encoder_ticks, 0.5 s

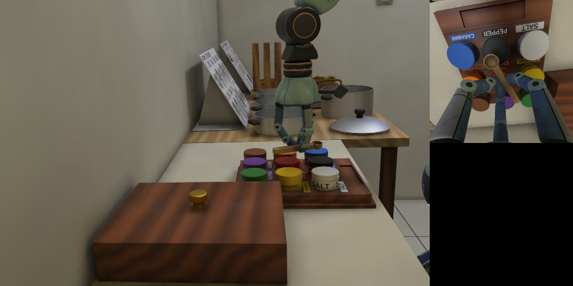R joints -20 9 123 -6 38 -35, 342 131 102, 0 0 -100, 51 86 0, 7, tips 0 -10 145, 16 8 147, -7 2 143. Torso joints 193. Base. Camera 300 1046 367, 23 -93 -27, -97 -23 -6
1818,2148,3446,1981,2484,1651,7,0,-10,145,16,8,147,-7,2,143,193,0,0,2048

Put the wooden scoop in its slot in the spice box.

1807,2106,3522,1975,2450,1431,0,0,-4,142,2,-2,139,0,3,140,193,0,0,2048
